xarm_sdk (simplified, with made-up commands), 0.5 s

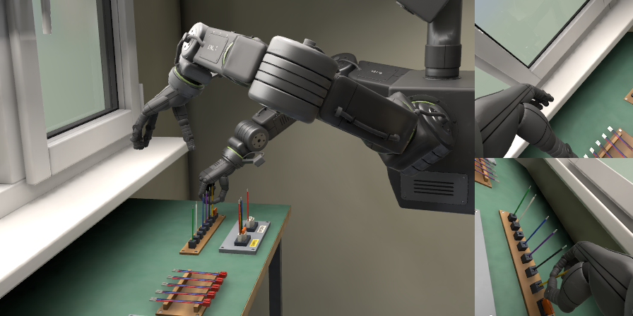R 599 -106 51, 10 8 -99, 70 71 13, 0, tips 14 32 90, 16 43 92, 6 36 57, -8 34 51, -18 33 46. L 509 253 293, 0 0 -100, -100 0 0, 81, tips 13 10 103, 18 -89 104, 3 -90 105, -11 -90 102, -24 -88 86. Base. Camera -51 1232 546, 38 -89 -24, -92 -39 -3
right.set_servo_cartesian([598.5, -105.7, 51.5, 172.7, 1.1, 135.2])
right.set_gripper_position(0)
right.move_thumb(14.4, 32.0, 90.2)
right.move_index(16.0, 42.8, 91.7)
right.move_middle(5.8, 36.3, 57.5)
right.move_ring(-8.1, 34.0, 51.3)
right.move_little(-17.8, 33.5, 46.5)
left.set_servo_cartesian([509.0, 253.5, 293.3, 179.9, -0.1, -90.0])
left.set_gripper_position(850)
left.move_thumb(12.6, 10.3, 103.3)
left.move_index(17.7, -89.0, 104.3)
left.move_middle(3.3, -89.5, 105.2)
left.move_ring(-10.5, -90.1, 102.1)
left.move_little(-23.7, -87.9, 85.7)
base.move(0.0, 0.0, 0.0)

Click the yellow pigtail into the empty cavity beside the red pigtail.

right.set_servo_cartesian([598.7, -105.2, 53.2, 172.7, 1.1, 135.2])
right.move_thumb(16.5, 41.9, 85.1)
right.move_index(18.1, 33.7, 85.6)
right.move_middle(5.8, 37.4, 53.3)
right.move_ring(-8.0, 34.9, 47.5)
right.move_little(-18.0, 34.5, 42.9)
left.set_servo_cartesian([509.0, 253.5, 293.3, 179.9, 0.0, -90.0])
base.move(0.2, -0.2, 0.0)
